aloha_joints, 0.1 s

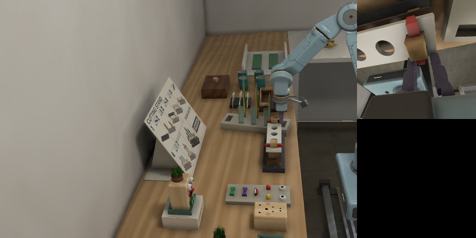R joints 69 23 55 128 -41 49 -5, 398 -146 115, 0 0 -100, -3 -100 0, 21. Torso joints 496. Camera 439 1421 959, 22 -86 -46, -98 -19 -11
[1.199, 0.400, 0.967, 2.228, -0.716, 0.862, -0.088, 0.29, 0.496]

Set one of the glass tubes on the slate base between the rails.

[1.225, 0.361, 0.988, 2.215, -0.673, 0.884, -0.096, 0.33, 0.496]
